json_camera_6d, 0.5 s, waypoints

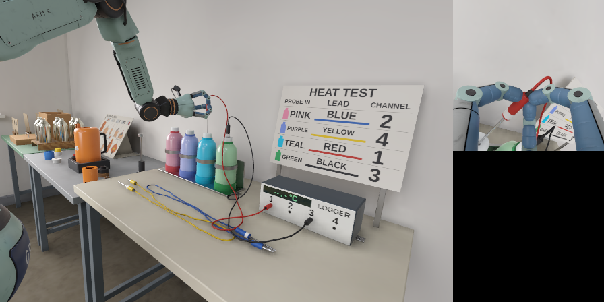R -66 -187 952, 83 -15 54, 54 -2 -84, 8, tips 0 -17 132, 8 5 130, -7 6 131. Base. Camera 345, 6 -98 -20
{"arm": {"position": [-0.066, -0.187, 0.952], "rotation": [-0.134, -0.989, -0.067, 0.542, -0.016, -0.840], "gripper": 0.008, "thumb": [0.000, -0.017, 0.132], "index": [0.008, 0.005, 0.130], "middle": [-0.007, 0.006, 0.131]}, "base": [0.000, 0.000, 0.000]}

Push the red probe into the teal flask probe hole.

{"arm": {"position": [-0.068, -0.151, 0.959], "rotation": [-0.134, -0.989, -0.068, 0.542, -0.016, -0.840], "gripper": 0.000, "thumb": [0.000, -0.003, 0.123], "index": [0.002, -0.007, 0.122], "middle": [-0.003, -0.009, 0.122]}, "base": [0.000, 0.000, 0.000]}
